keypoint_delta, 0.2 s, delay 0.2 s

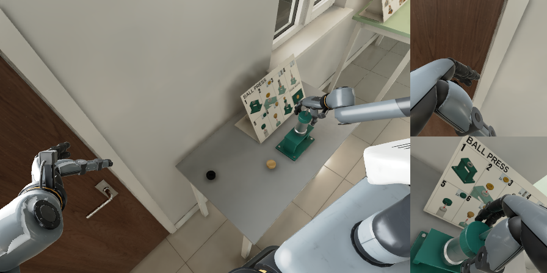R 364 873 685, 1 100 -2, -54 2 84, 69, tips 16 4 124, 27 89 125, 6 90 124, -13 41 66. L -308 421 258, 29 66 69, 94 -5 -35, 96, tips 17 13 122, 29 -106 123, 6 -107 125, -18 -107 121. Camera 1102, -8 82 57, 99 10 0

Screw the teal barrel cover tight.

R500500500485500520515500482t500513500i499487500m500487500r500500500 L500500500t500500500i500500500m500500500
